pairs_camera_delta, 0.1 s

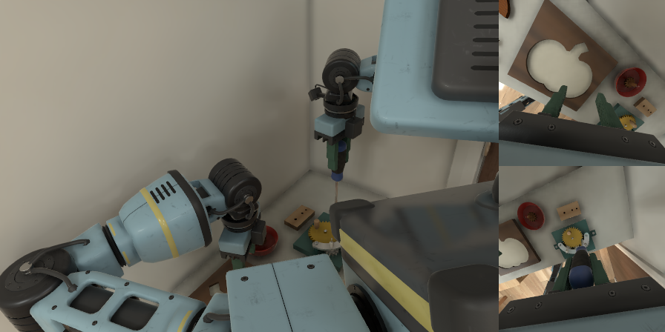R 199 -12 833, 10 82 56, 74 -44 51, 29. L -8 192 754, 8 77 63, 27 -63 73, 54. Base. Camera 695, -9 -82 -56

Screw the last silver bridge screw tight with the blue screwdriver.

R: position x=-11 y=+7 z=-11 rotation rx=-2.5 ry=-21.9 rz=-14.8 grip=-29 | L: position x=+0 y=+0 z=+0 | base forward=+0 left=+0 turn_left=+0.0
